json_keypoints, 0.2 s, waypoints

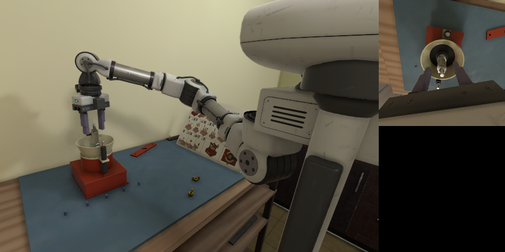R 774 203 1125, -1 0 -100, 34 -94 0, 54. Base. Camera 89 435 1362, 65 -69 -30, -71 -70 7
{"arm": {"points": [774.4, 203.0, 1244.9, 761.2, 237.8, 1125.1, 786.4, 168.8, 1124.8]}, "base": [0.0, 0.0, 0.000]}

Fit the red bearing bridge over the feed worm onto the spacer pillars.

{"arm": {"points": [778.4, 192.0, 1291.8, 767.7, 227.8, 1172.0, 787.7, 157.0, 1171.6]}, "base": [-0.1, 0.0, 0.000]}
